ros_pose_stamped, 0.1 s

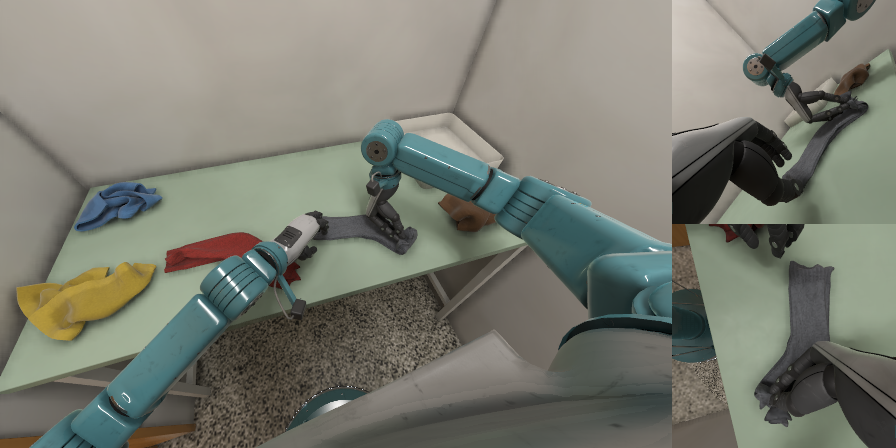R 411 -290 837, -70 -37 -61, 54 29 -79, 0, tips 15 38 125, 22 49 125, 3 48 125. L 451 -102 864, 32 -38 -86, -56 66 -50, 30, tips 15 -24 124, 21 -69 125, 4 -69 125. Base. Head -22 52. Camera 158 -28 1305, 57 -23 -79, -38 -93 0
right_pose: {position: {x: 0.4107, y: -0.2896, z: 0.8370}, orientation: {x: -0.463, y: -0.770, z: 0.377, w: 0.226}}
right_gripper: {position: 0.0000}
right_thumb: {thumb_x: 0.0151, thumb_y: 0.0383, thumb_z: 0.1247}
right_index: {index_x: 0.0224, index_y: 0.0489, index_z: 0.1253}
right_middle: {middle_x: 0.0032, middle_y: 0.0485, middle_z: 0.1253}
left_pose: {position: {x: 0.4506, y: -0.1021, z: 0.8645}, orientation: {x: -0.332, y: 0.907, z: -0.245, w: 0.089}}
left_gripper: {position: 0.0301}
left_thumb: {thumb_x: 0.0150, thumb_y: -0.0241, thumb_z: 0.1243}
left_index: {index_x: 0.0211, index_y: -0.0690, index_z: 0.1249}
left_middle: {middle_x: 0.0041, middle_y: -0.0695, middle_z: 0.1254}
base: {forward: 0.0000, left: 0.0000, turn_left: 0.000}
head: {pan: -0.385, tilt: 0.909}

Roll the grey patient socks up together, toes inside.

right_pose: {position: {x: 0.4145, y: -0.2874, z: 0.8370}, orientation: {x: -0.463, y: -0.770, z: 0.376, w: 0.226}}
right_thumb: {thumb_x: 0.0173, thumb_y: 0.0607, thumb_z: 0.1158}
right_index: {index_x: 0.0192, index_y: 0.0343, index_z: 0.1186}
right_middle: {middle_x: 0.0044, middle_y: 0.0419, middle_z: 0.1219}
left_pose: {position: {x: 0.4505, y: -0.1022, z: 0.8643}, orientation: {x: -0.332, y: 0.907, z: -0.245, w: 0.089}}
left_gripper: {position: 0.0305}
left_thumb: {thumb_x: 0.0150, thumb_y: -0.0239, thumb_z: 0.1242}
left_index: {index_x: 0.0210, index_y: -0.0699, index_z: 0.1249}
left_middle: {middle_x: 0.0041, middle_y: -0.0699, middle_z: 0.1252}
base: {forward: 0.0001, left: -0.0001, turn_left: 0.000}
head: {pan: -0.382, tilt: 0.908}
